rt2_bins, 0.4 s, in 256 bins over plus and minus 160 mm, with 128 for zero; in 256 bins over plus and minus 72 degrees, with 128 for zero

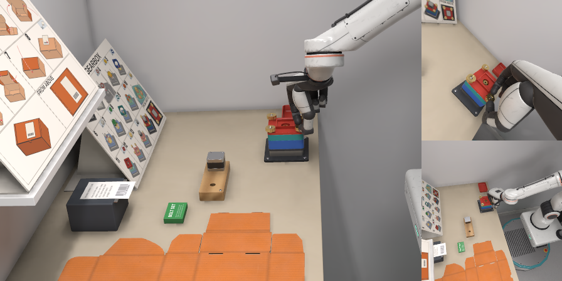R 432 -208 881, 1 -5 -100, 26 -97 5, 9, tips 24 44 155, 25 86 157, 9 61 105, -14 57 94, -30 56 85. Base. Camera 423 1433 1677, 13 -89 -44, -99 -11 -9

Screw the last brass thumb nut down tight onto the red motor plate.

0 128 129 128 128 128 95 255 128 133 127 129 125 127 128 128 125 127 128 125 128 128 125 128 128 128
